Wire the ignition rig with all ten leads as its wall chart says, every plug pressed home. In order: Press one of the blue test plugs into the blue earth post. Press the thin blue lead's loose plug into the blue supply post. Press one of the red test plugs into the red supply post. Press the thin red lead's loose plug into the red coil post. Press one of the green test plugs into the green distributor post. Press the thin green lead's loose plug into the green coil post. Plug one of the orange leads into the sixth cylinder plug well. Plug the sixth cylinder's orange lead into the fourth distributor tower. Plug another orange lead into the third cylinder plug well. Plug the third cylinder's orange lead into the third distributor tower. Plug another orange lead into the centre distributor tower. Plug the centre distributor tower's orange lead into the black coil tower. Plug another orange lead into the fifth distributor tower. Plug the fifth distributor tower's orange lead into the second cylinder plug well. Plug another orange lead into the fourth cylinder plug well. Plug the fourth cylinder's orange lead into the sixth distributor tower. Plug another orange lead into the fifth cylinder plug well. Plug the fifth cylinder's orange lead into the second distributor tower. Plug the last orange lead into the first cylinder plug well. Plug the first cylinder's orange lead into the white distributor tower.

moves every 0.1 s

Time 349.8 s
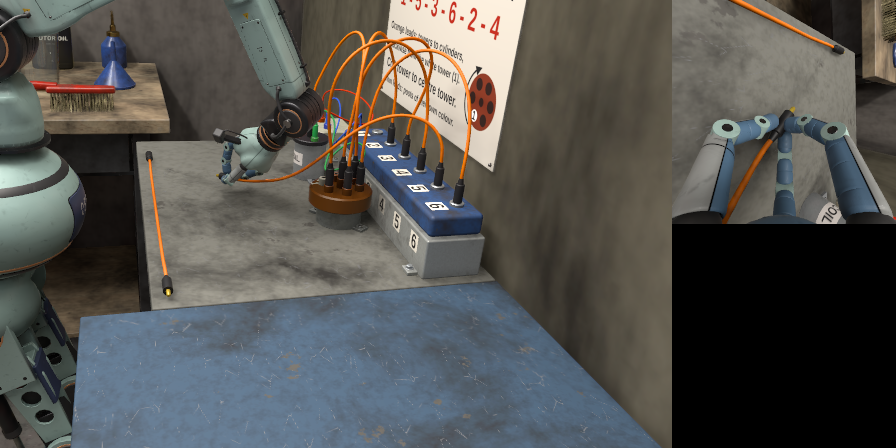C525 R455629571443570544526464590010t500484645i507504643m488508645e444511535

hold
hold
hold
R500493500499500499500i499499500m506491496
R500485500498499497500
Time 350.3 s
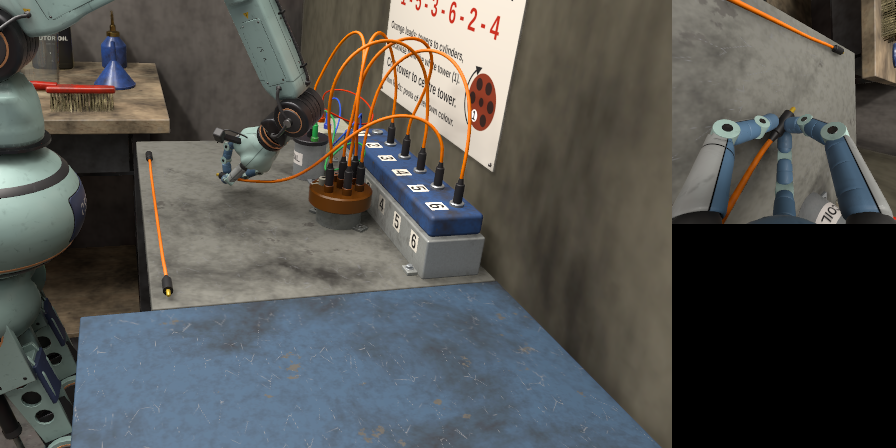C525 R455628571444570544525464590010t500484645i507504643m488508646e444510535

R500476500496499494500
R501468500495499492500
R502460500493498489500t500508496i500499499m506490495
R504458500492498487500t500509496i499498499m506489495
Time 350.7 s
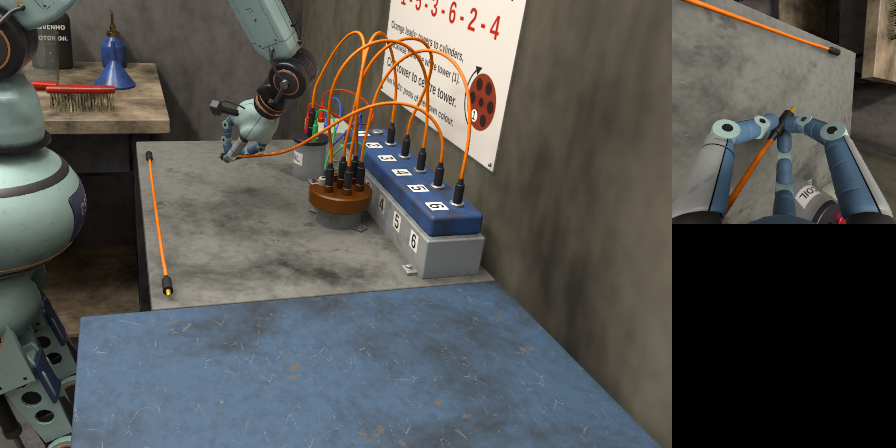C525 R456615570452580537519468593011t500484645i507504643m487508646e433496536

R508461499491498486500
R512467498491498485500i500499500
R516476498491498485500i501499500m506490495
R518483498490498485500
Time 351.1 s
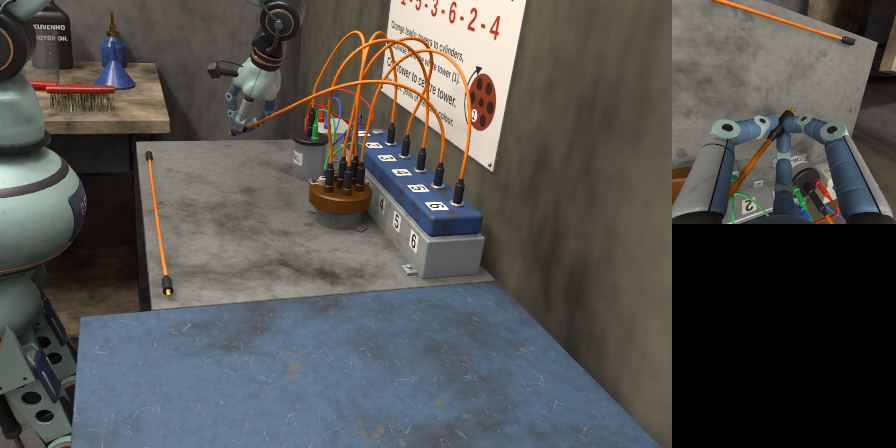C525 R461600569471592524511478597011t500484645i508504643m487507646e418483537

R521488497490498485500t500506497i505502502m503494497
R522491497491498484500
R523495497491498484500i499501500m504495498
R524497497490498485500t500506497i496499498m506493497
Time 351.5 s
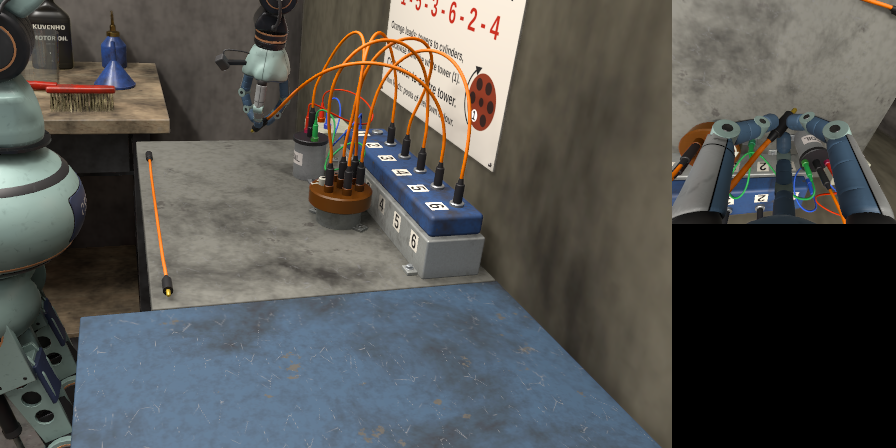C525 R472597567493599510504491599014t500485645i511506645m486508646e412479538

R525499497490498485500m506494497
R524501496491498484500t500506497i496498498m508493495
R524502496491498484500t500507497i496498498m509492495
R525502496490498484500t500508496i495497497m510490493
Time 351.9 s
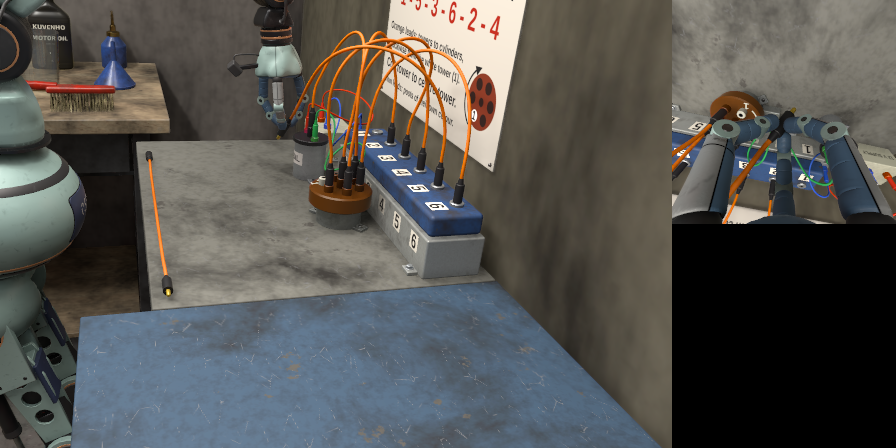C525 R483597565515599495500505600011t500485645i507504643m486508646e411479541

R525503496490498484500t500510495i494497496m511490492
R526505495490498484500t500511495i493496496m513489492
R531510492491498484500i494496496
R534514489491498485500
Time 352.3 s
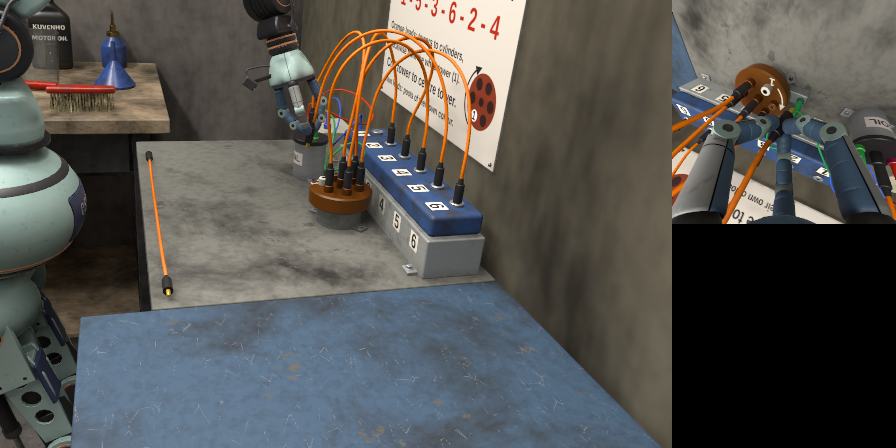C525 R494598563535592484500518598009t500485645i506503642m487508646e414482545

R531515488493499488500m513489492
R525513489495499491500
R517510491496499494500
R510506495498500496500
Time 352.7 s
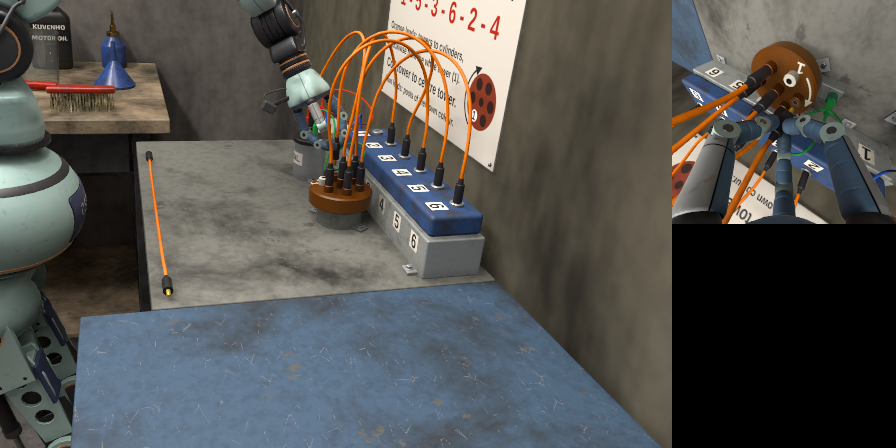C525 R507604558550583476501527596009t500485645i506503642m487508646e421488547

R505503498t500509495i497498498m510490493
R501501499499500499500t500507497i500499500m508492495
hold
hold
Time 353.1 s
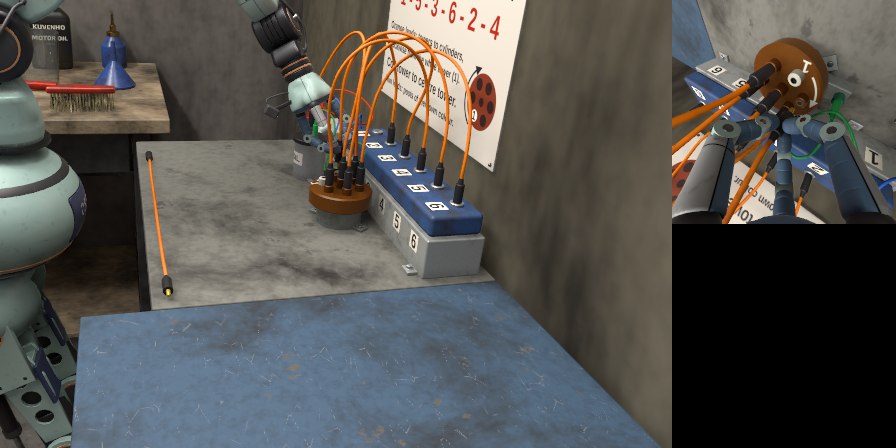C525 R508605557552582475502528596009t500485645i506504642m487508646e422489547

hold
R499502500501500502500
R499505501502500503500
R498506501501500502500
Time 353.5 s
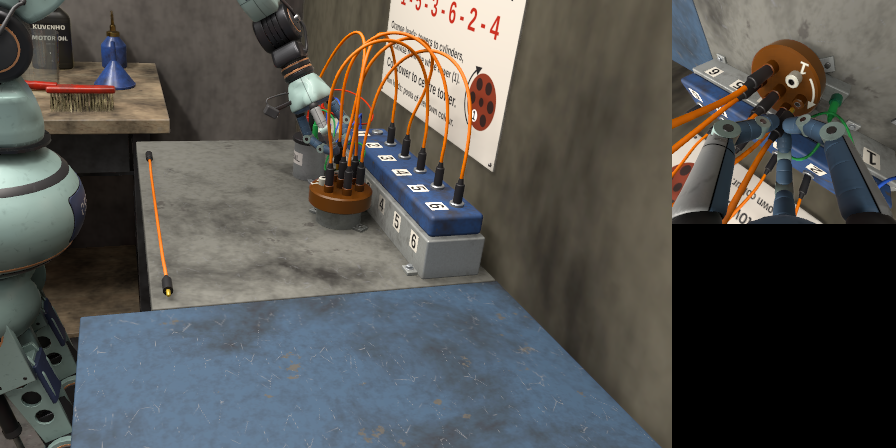C525 R508606558550583476501527596010t500485645i507503642m487508646e423489547

R498506500500500501500
R500505500
R501505500
R501505500
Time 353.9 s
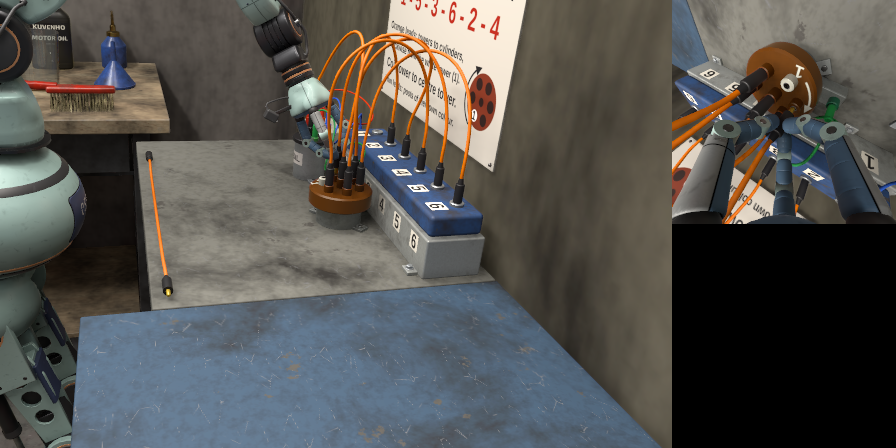C525 R508608558549584476501527596010t500485645i507503642m487508646e424490548

R500504499
R500503499
R500502500t499508496i499498499m509492495
Rt499509495i497497498m510491494
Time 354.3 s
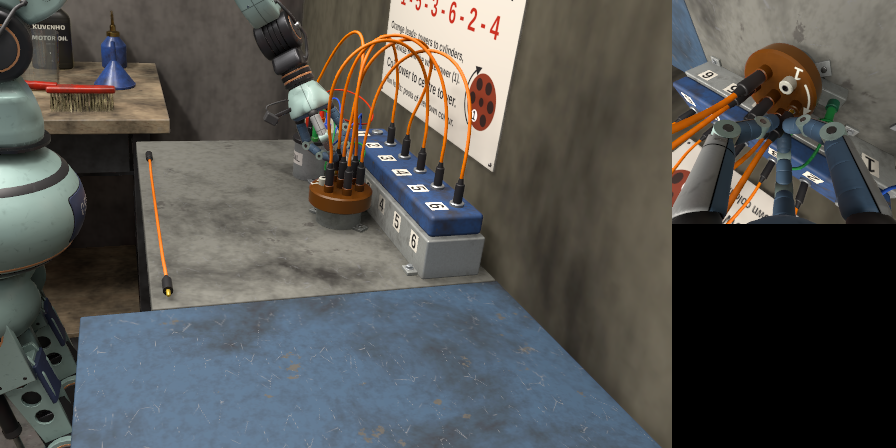C525 R508609558549584476501527596010t500485645i506503642m487508646e424491548

Rt499511495i495496497m512490493
Rt499513493i492494494m516488490
R500504500t499518490i486491490m521485485
R499507500t499518489i486491489m522484484
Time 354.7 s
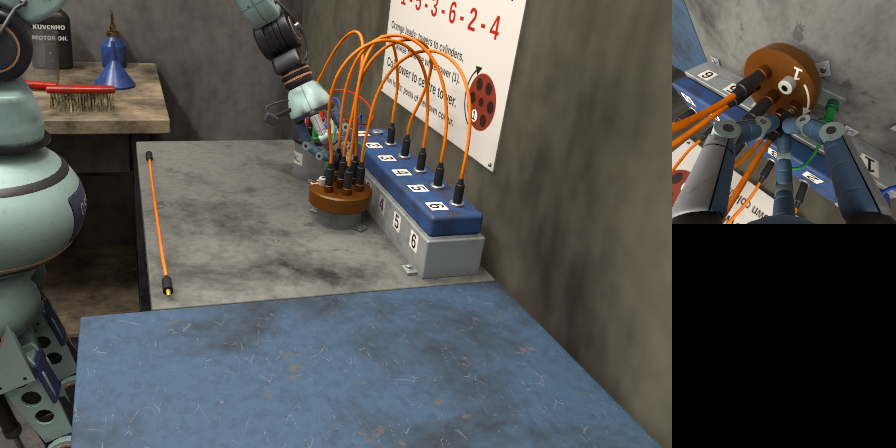C525 R508610558549584476501527596009t500486645i506503642m487508646e425491548

R499509500t499518489
R500509500t499518489
R500511500t499518490i488492491m523485484
R500512500t499518490
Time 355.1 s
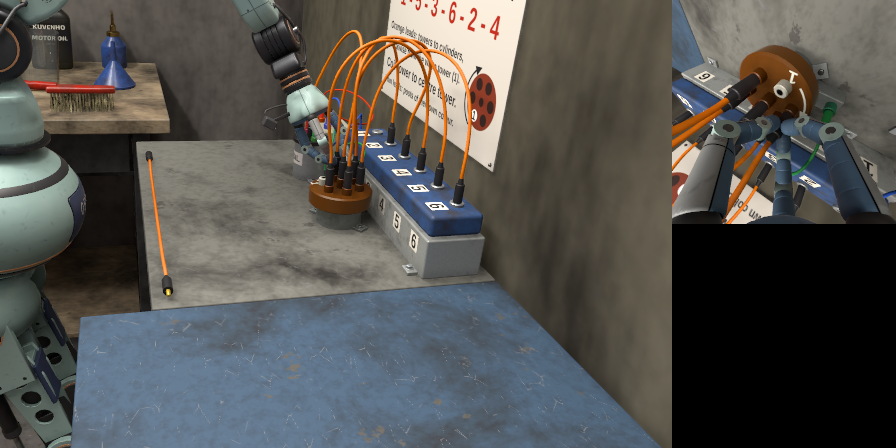C525 R507612558550583476501527596007t500486644i504502641m486507646e425492549

R500511500
Rt500516492i487493490m525487483
hold
hold
R500505499t500508496i493496496m514493493
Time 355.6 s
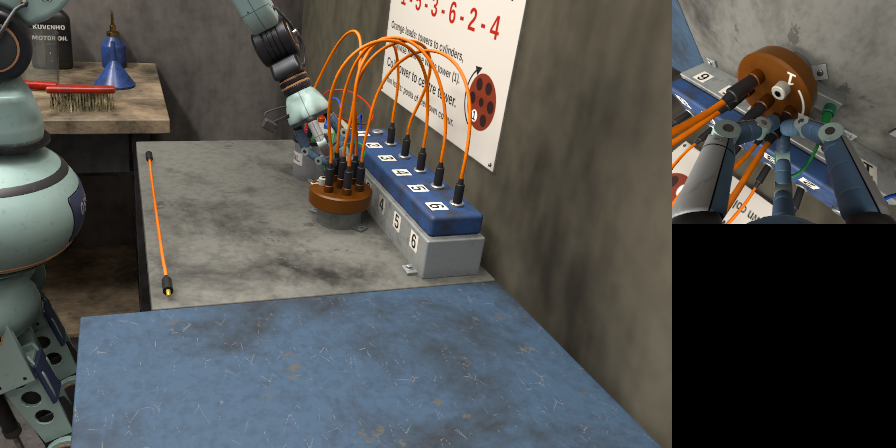C525 R507613558550583476501527596007t500486644i504502640m486507646e426493549

R500502499t500501500i499500500m501500500
R500502500t500498500i502501500m498501500
Rt500496500i504502500m497501500
Rt500496499i505502500m497501499
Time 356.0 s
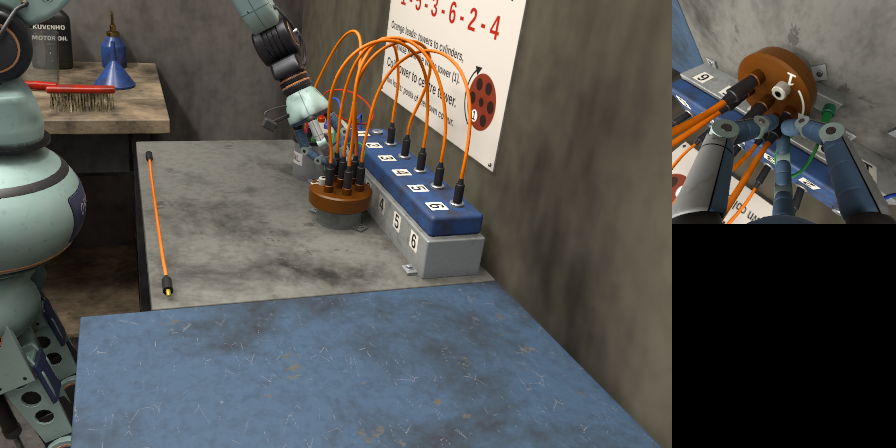C525 R507613558549584476501527596012t500484645i505503640m483508646e425492549

Rt500497500m498501500
Rt500499500
Rt500499501i506504503m498502501
Rt500498501i508505504
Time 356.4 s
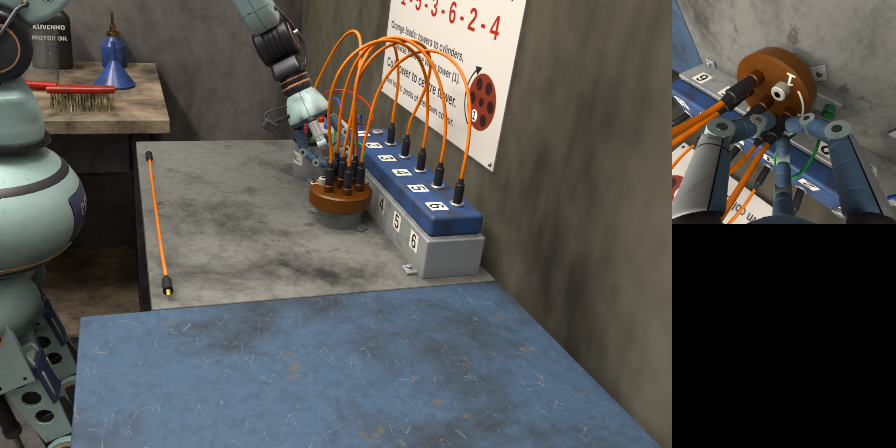C525 R507613558549584476501527596020t500481645i511506642m481510646e426493549

R500500500t500497502i509506505
Rt500497501i507504503m499501500
hold
R499500500i501501501m501500500
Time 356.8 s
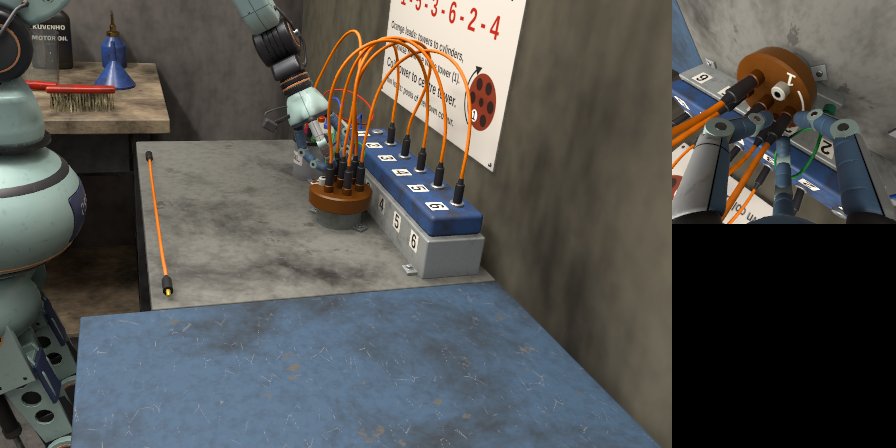C525 R507613558549584476501527596029t500478646i518511646m480511647e426493549

R495497502500502501500t500505499i494496498m508496497
R489493505501504503500t500502501i499499501m502499500
R482489507501507504500t500507498i492495496m509495496
R476487507501510506500t500499501i501501501m499501501
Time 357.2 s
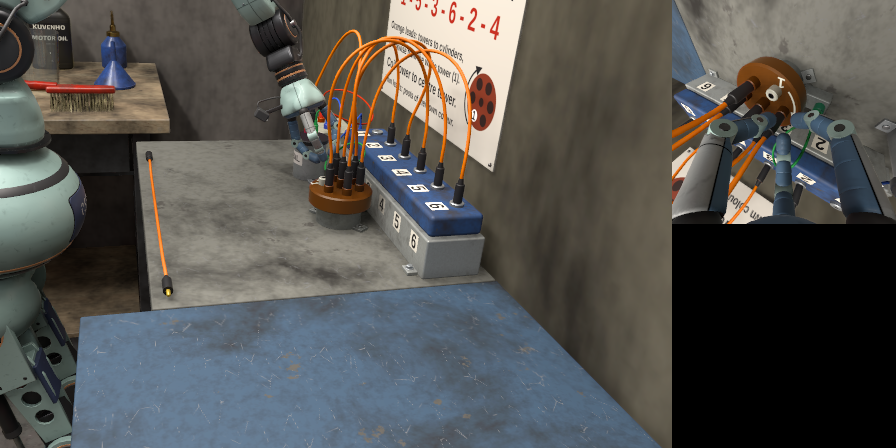C525 R503610560545586474506526596021t500481646i515509645m484509645e423490549

R471487506501513508500i502502501m498502501
R469488504501515509500
R469490502501516510500
R471492499502517511500
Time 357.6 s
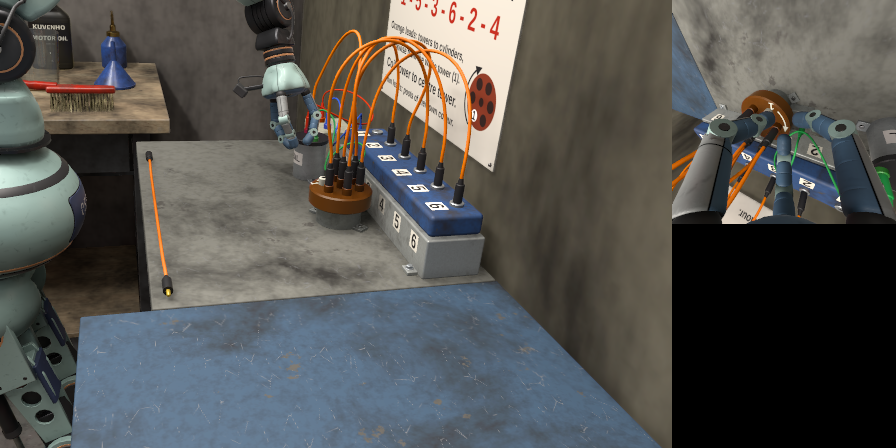C525 R487604562525591468525526593024t500480647i517510646m483510646e417486550

R473495496502517511500
R475497494501517510500
R476498494501517510500
R477499494502517510500
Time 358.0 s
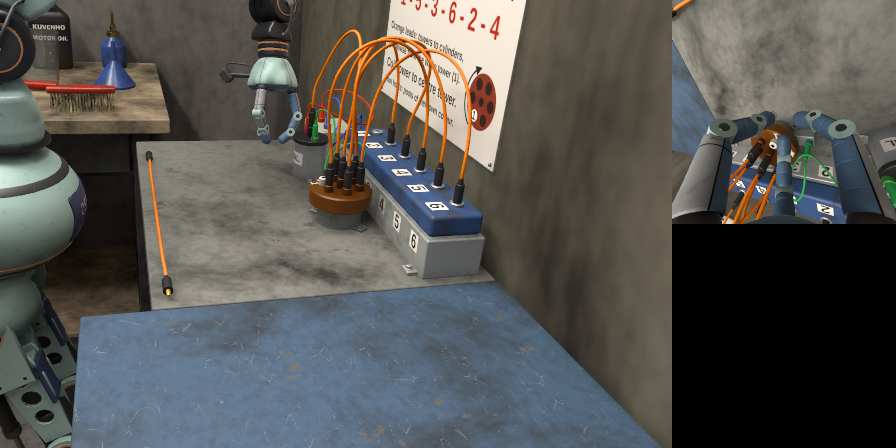C525 R476603560503594466544529585025t500480647i517510646m483510646e417485549

R477499495502517510500
R476499497502517510500
R476500499502517510500
R476500500501517509500
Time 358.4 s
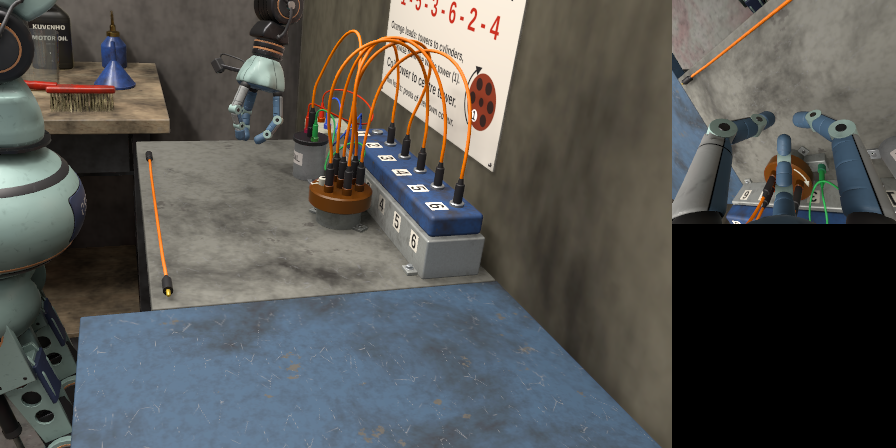C525 R466603559484594471559533574025t500480647i517510646m483510646e417485547

R477500502501517509500
R477500503502517509500
R477500504502517509500
R477500505502517508500
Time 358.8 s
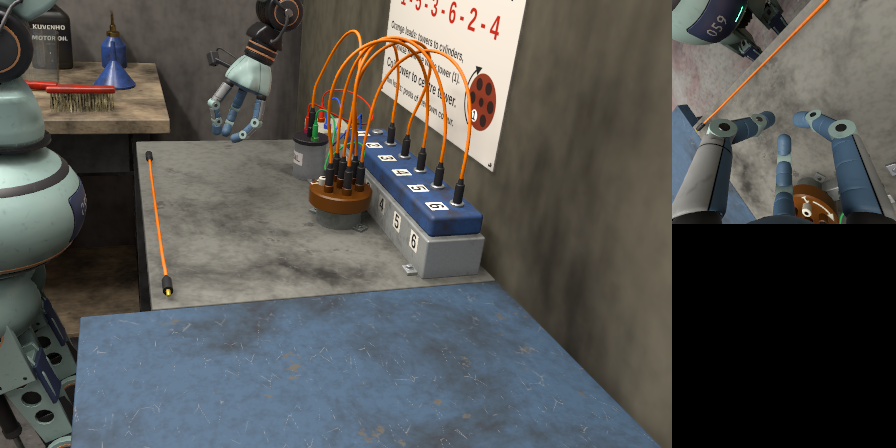C525 R454602561463591481572541555025t500480647i517510646m483510646e418485546

R476500506502517508500
R476500506501517508500
R476500507501518509500
R476501508502518509500
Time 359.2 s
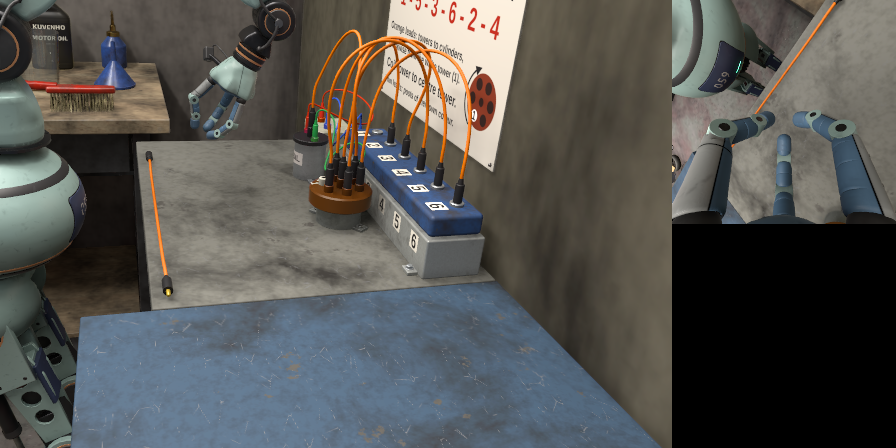C525 R443602564449586495579549536025t500480647i517510646m483510646e418485544

R477501509502518508500
R476501510502518507500
R477501510502517507500
R478502510501517508500
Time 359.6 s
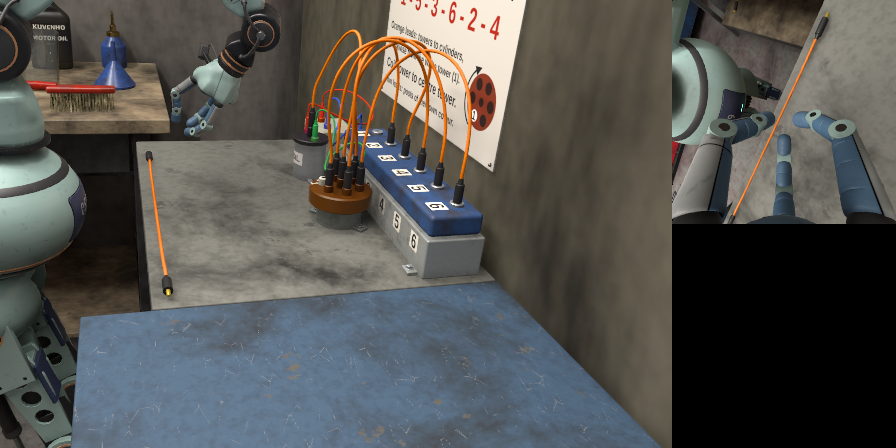C525 R433602569442581509581556518025t500480647i517510646m483510646e418484542

R479502511501518508500
R479503512502518507500
R479503513502518507500
R481504514501518507500
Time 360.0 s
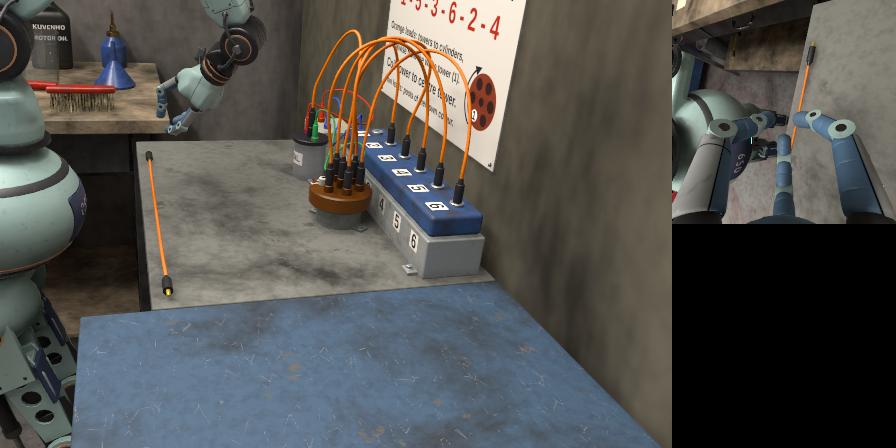C525 R423604576438573530575566495025t500480647i517510646m483510646e418484541

R482504515501518506500
R483505516501518506500
R484506517501518506500
R484507518501518506500
